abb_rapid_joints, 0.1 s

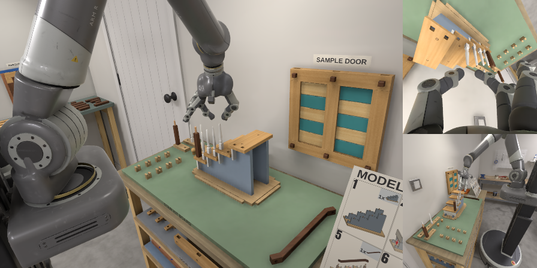R joints 26 24 47 117 -14 35 -125, 562 197 321, 19 31 -93, -73 68 8, 23, tips 0 -25 175, 30 107 171, 0 21 178, -30 107 171. Torso joints 881. Base. Camera 93 -557 647, 43 81 -41, 86 -50 -11
MoveAbsJ [26.4,23.7,47.0,116.9,-14.3,35.1,-125.0], vmax, fine, tool0;
g_MoveTo 22.7;
Set_thumb [0.0,-24.8,175.4];
Set_index [30.3,106.7,170.6];
Set_middle [0.0,21.2,178.1];
Set_ring [-30.3,106.9,170.7];
Set_torso [881.3];
Set_base [0.0,0.0,0.0];

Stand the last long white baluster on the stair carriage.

MoveAbsJ [23.9,24.2,47.2,113.9,-15.0,37.1,-123.8], vmax, fine, tool0;
g_MoveTo 29.4;
Set_thumb [0.0,-27.7,175.2];
Set_index [30.3,121.4,160.0];
Set_middle [0.0,25.4,178.0];
Set_ring [-30.3,118.1,162.3];
